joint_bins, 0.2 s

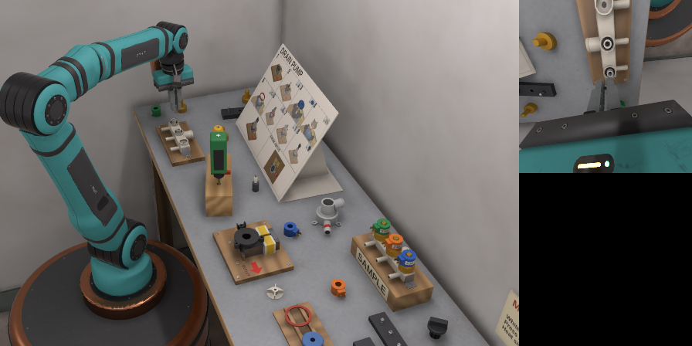R joints -17 -24 126 0 77 -53, 396 100 106, 1 -1 -100, -94 34 -1, 6. Camera -685 -1194 1112, 60 53 -60, 67 -74 2

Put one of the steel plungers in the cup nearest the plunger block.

127 128 128 128 128 129 0
